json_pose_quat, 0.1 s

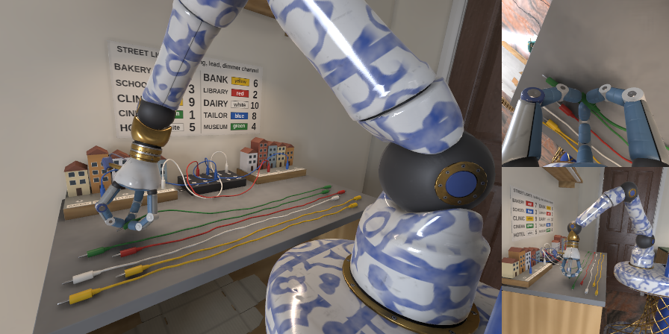R 460 305 25, -3 29 -96, 14 -94 -30, 10, tips 0 -15 131, 10 5 131, -12 5 131. Base. Camera -44 341 279, 80 -55 -25, -56 -83 4
{"arm": {"position": [0.460, 0.305, 0.025], "rotation": [0.149, -0.986, -0.073, 0.006], "gripper": 0.010, "thumb": [0.000, -0.015, 0.131], "index": [0.010, 0.005, 0.131], "middle": [-0.012, 0.005, 0.131]}, "base": [0.000, 0.000, 0.000]}

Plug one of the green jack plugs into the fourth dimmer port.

{"arm": {"position": [0.460, 0.295, 0.037], "rotation": [0.149, -0.986, -0.073, 0.007], "gripper": 0.000, "thumb": [0.000, -0.002, 0.121], "index": [-0.009, -0.005, 0.114], "middle": [0.008, -0.005, 0.114]}}
